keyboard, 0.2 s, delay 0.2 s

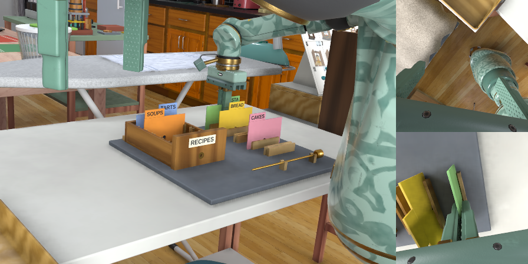R 96 348 1341, 0 100 -1, -62 0 78, 3. L -88 87 474, 0 100 0, 43 0 90, 110. Base. Camera 407, 2 29 96, 100 -7 0

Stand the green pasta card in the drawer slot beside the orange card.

R> r19 s1 x3
